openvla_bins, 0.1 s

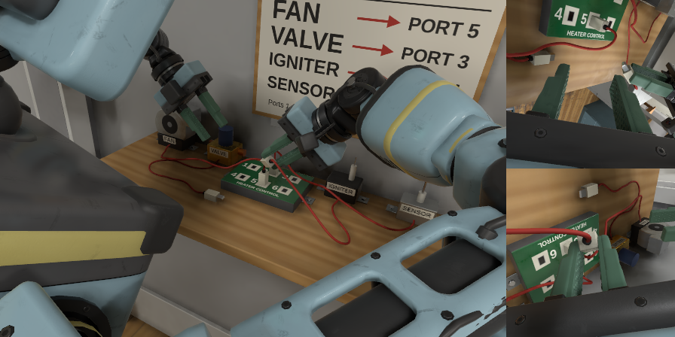R 37 -20 670, -64 38 67, -66 -72 -22, 17. L -82 -81 735, 59 80 9, 70 -45 -55, 44. Base. Camera 433, 5 -87 -49

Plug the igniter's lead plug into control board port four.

125 122 133 100 145 151 0 124 130 128 149 159 127 102 128 128 128
